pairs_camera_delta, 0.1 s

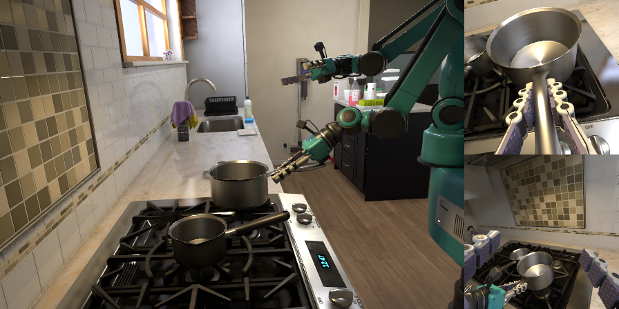R 198 -264 1138, -84 25 -47, -44 19 88, 116. L 136 61 1010, -78 61 16, -1 -27 96, 18. Camera 497, -6 -96 -27

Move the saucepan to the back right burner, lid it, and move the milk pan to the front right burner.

R: position x=+0 y=+0 z=+0 rotation rx=+0.1 ry=+0.0 rz=+0.1 | L: position x=-23 y=-2 z=+6 rotation rx=-0.2 ry=-3.7 rz=+0.1 grip=-18
